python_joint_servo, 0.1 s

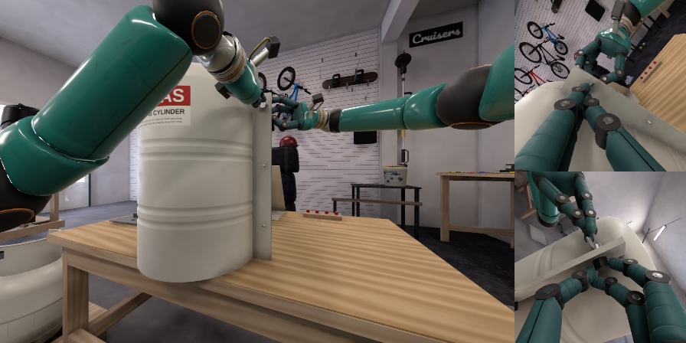R joints 113 61 -59 51 -7 82 122, 649 -117 1023, -13 99 2, 39 3 92, 1, tips 0 -12 145, 12 18 146, -12 -7 141. L joints 97 28 -36 125 6 -83 79, 573 -83 1013, 87 -49 -6, -30 -42 -86, 0, tips 0 -20 144, 12 -22 157, -12 -22 157. Torso joints 261. Base. Head -9 0. Camera 173 -14 857, 99 -15 0, -15 -99 0
right.servo_j([1.980, 1.072, -1.038, 0.898, -0.116, 1.436, 2.135])
right.gripper.move(0.001)
right.move_thumb(0.000, -0.012, 0.145)
right.move_index(0.012, 0.018, 0.146)
right.move_middle(-0.012, -0.007, 0.141)
left.servo_j([1.696, 0.480, -0.622, 2.180, 0.108, -1.454, 1.384])
left.gripper.move(0.000)
left.move_thumb(0.000, -0.020, 0.144)
left.move_index(0.012, -0.022, 0.157)
left.move_middle(-0.012, -0.022, 0.157)
torso.move(0.261)
base.move(0.000, 0.000, 0.000)
head.move(-0.149, 0.001)

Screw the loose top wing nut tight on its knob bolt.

right.servo_j([1.979, 1.074, -1.038, 0.907, -0.116, 1.430, 2.136])
right.gripper.move(0.000)
right.move_thumb(0.000, 0.010, 0.134)
right.move_index(0.012, -0.015, 0.127)
right.move_middle(-0.012, -0.015, 0.135)
left.servo_j([1.603, 0.339, -0.508, 2.179, 0.051, -1.421, 1.618])
left.move_thumb(0.000, -0.035, 0.134)
left.move_index(0.012, -0.014, 0.156)
left.move_middle(-0.012, -0.013, 0.156)
head.move(-0.147, 0.001)
